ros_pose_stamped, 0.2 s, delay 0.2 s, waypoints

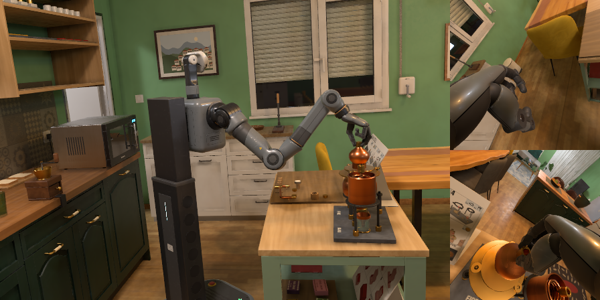R 351 -712 1107, 2 0 -100, 54 -84 2, 13, tips 17 30 123, 25 59 125, 6 60 124, -13 42 57. L 522 350 1056, 0 0 -100, -100 9 0, 17, tips 17 -23 108, 26 -69 109, 6 -44 75, -13 -40 67. Base. Camera -1165 -1654 1464, 63 75 -20, 75 -65 -8
right_pose: {position: {x: 0.3507, y: -0.7123, z: 1.1070}, orientation: {x: 0.959, y: 0.282, z: 0.011, w: 0.005}}
right_gripper: {position: 0.0133}
right_thumb: {thumb_x: 0.0169, thumb_y: 0.0297, thumb_z: 0.1229}
right_index: {index_x: 0.0246, index_y: 0.0593, index_z: 0.1251}
right_middle: {middle_x: 0.0056, middle_y: 0.0597, middle_z: 0.1243}
right_ring: {ring_x: -0.0135, ring_y: 0.0419, ring_z: 0.0567}
left_pose: {position: {x: 0.5215, y: 0.3503, z: 1.0565}, orientation: {x: 0.676, y: -0.737, z: -0.002, w: 0.000}}
left_gripper: {position: 0.0168}
left_thumb: {thumb_x: 0.0173, thumb_y: -0.0233, thumb_z: 0.1081}
left_index: {index_x: 0.0260, index_y: -0.0692, index_z: 0.1087}
left_middle: {middle_x: 0.0056, middle_y: -0.0440, middle_z: 0.0747}
left_ring: {ring_x: -0.0131, ring_y: -0.0404, ring_z: 0.0665}
base: {forward: 0.0000, left: 0.0000, turn_left: 0.000}

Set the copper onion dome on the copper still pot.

right_pose: {position: {x: 0.3505, y: -0.7117, z: 1.1003}, orientation: {x: 0.959, y: 0.282, z: 0.011, w: 0.006}}
right_gripper: {position: 0.0001}
right_thumb: {thumb_x: 0.0228, thumb_y: 0.0688, thumb_z: 0.1042}
right_index: {index_x: 0.0226, index_y: 0.0366, index_z: 0.1150}
right_middle: {middle_x: 0.0056, middle_y: 0.0405, middle_z: 0.1141}
right_ring: {ring_x: -0.0132, ring_y: 0.0409, ring_z: 0.0575}
left_pose: {position: {x: 0.5212, y: 0.3510, z: 1.0560}, orientation: {x: 0.675, y: -0.738, z: -0.001, w: 0.000}}
left_gripper: {position: 0.0177}
left_thumb: {thumb_x: 0.0174, thumb_y: -0.0226, thumb_z: 0.1081}
left_index: {index_x: 0.0260, index_y: -0.0687, index_z: 0.1086}
left_middle: {middle_x: 0.0056, middle_y: -0.0439, middle_z: 0.0739}
left_ring: {ring_x: -0.0133, ring_y: -0.0402, ring_z: 0.0660}
base: {forward: 0.0001, left: 0.0000, turn_left: 0.001}
